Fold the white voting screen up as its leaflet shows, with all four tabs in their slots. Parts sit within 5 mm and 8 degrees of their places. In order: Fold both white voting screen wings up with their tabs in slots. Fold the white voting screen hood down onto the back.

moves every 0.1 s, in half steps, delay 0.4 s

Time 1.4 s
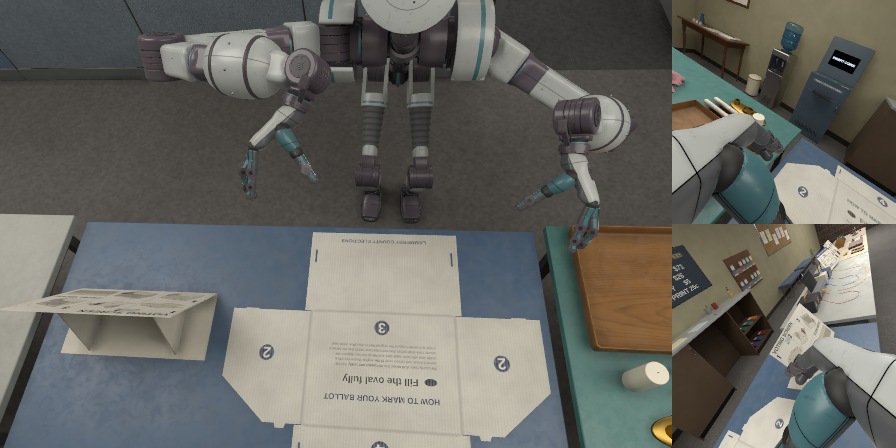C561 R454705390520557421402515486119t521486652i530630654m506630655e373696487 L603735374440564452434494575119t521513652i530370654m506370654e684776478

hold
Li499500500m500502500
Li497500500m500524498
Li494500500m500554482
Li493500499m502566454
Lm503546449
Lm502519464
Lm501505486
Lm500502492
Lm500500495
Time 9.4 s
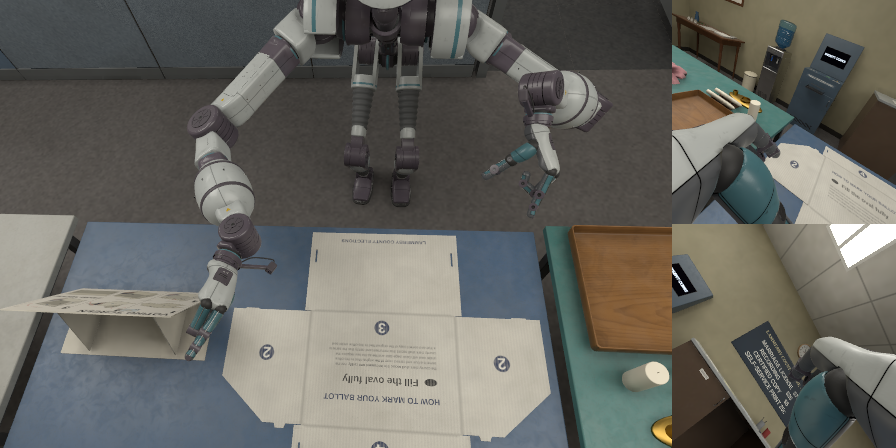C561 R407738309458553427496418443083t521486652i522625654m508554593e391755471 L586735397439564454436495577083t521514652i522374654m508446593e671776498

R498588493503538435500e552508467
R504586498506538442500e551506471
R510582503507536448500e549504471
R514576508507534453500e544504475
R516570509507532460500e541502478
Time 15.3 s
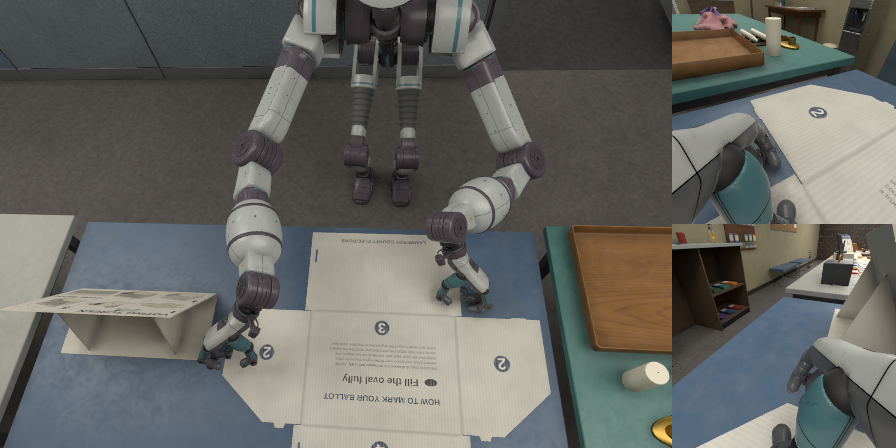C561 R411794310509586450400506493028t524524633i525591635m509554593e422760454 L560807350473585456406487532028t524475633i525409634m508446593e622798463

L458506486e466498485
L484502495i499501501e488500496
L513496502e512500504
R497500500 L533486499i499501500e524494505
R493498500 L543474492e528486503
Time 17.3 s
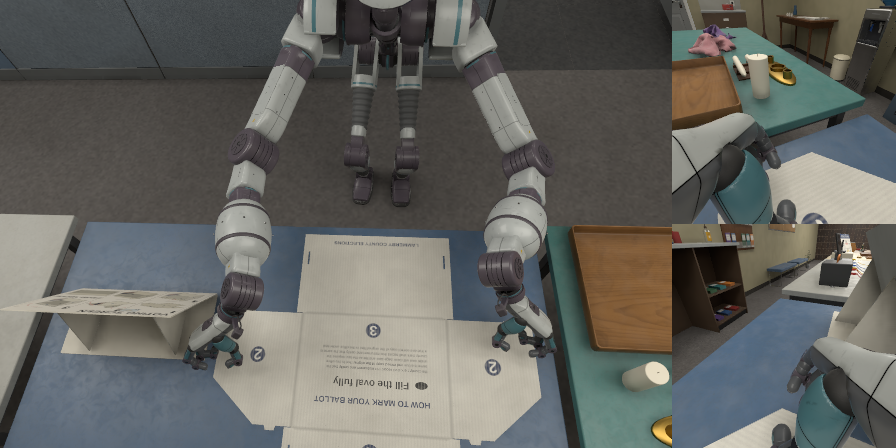C561 R400795310508586450400506494028t524524633i525591635m509554593e419759455 L593794311481587454403491522028t524476633i524408635m508446593e616776446

hold
hold
hold
R500500500 L500502500
hold
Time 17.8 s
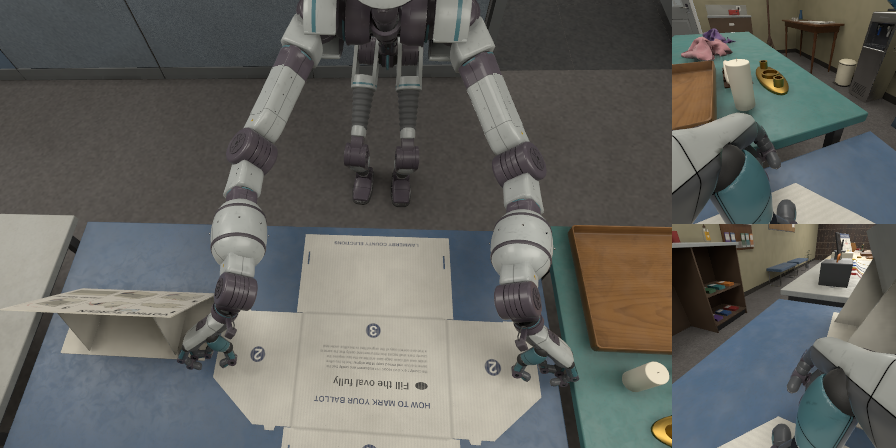C561 R397796310508586450400506494028t524524633i525592635m509554593e418759455 L600796298485587452402493518028t524476633i524408635m508446593e608770441

hold
L501502498
hold
hold
hold
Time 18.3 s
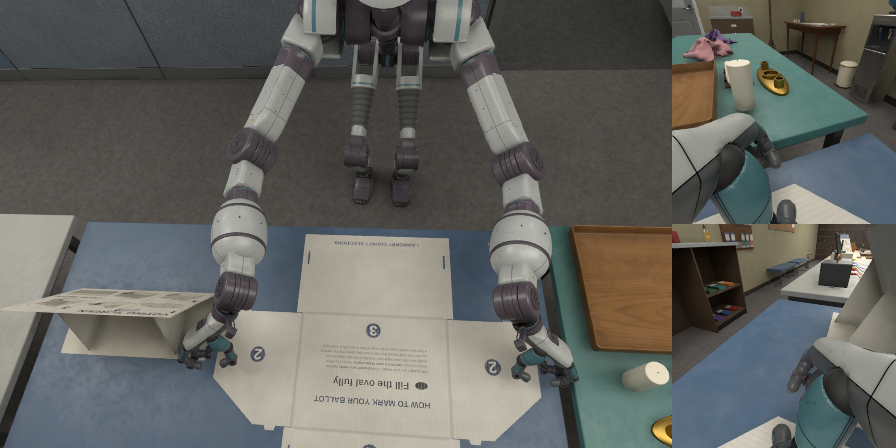C561 R397796311508586450400506494028t524524633i525592635m509554593e418759455 L600796298486586452402494518028t524476633i524408635m508446593e609770441

R500522503501502498500 L507520498
R499544504 L514542495500502500500
R500558503 L515556494e504512505
R500552500 L511552496
R502540501 L504540501
R500530503 L506540502
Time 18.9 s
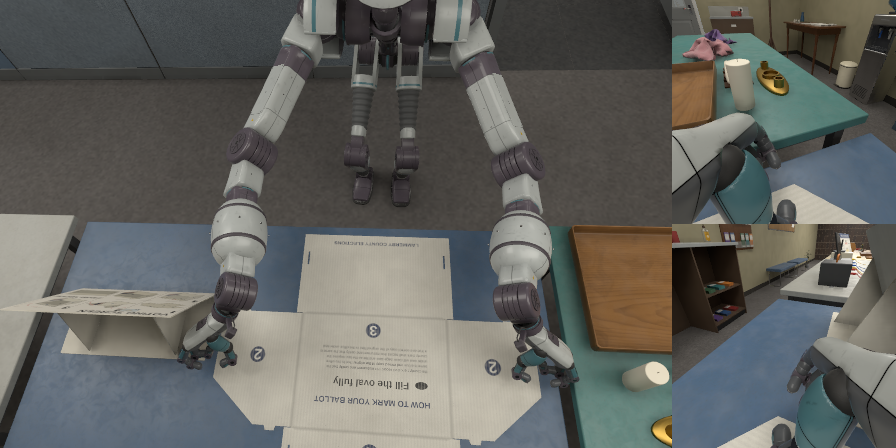C561 R397799311508586451400507495028t524524633i525592635m509554593e419761455 L601799298486586452402494518028t524476633i524408635m508446593e608772441

R501518498 L508534499
L508524499
R504508495 Li499497501
Ri499501501 Li499496501
L508522499
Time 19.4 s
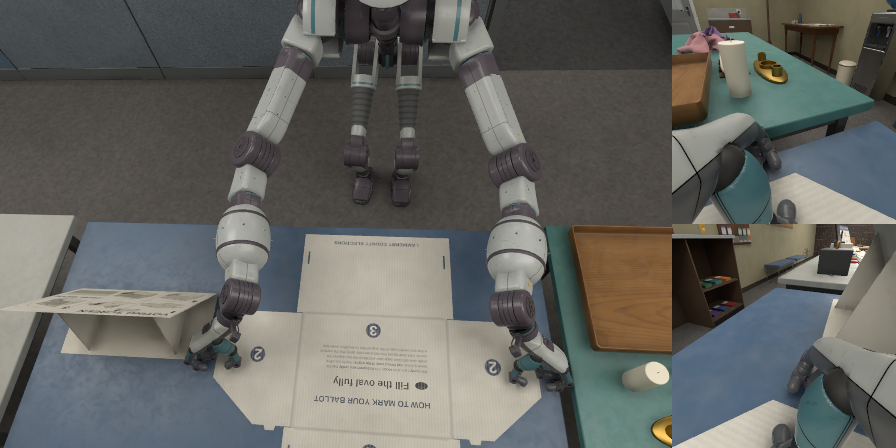C561 R397809312508586450400507495028t524524633i525591634m509554593e420765456 L601807297487586451402496519027t525475633i525410634m508446593e607774442

R514506495 L500514500t498500501i498495501
R522506494 L492504501
R528506493500500500500 L484502501
R524504495i500500502 L482502501i499496502
R514498498501500496500 L487498500502500504500t500501500
R504492498500500493500 L493492500501500508500i499500501
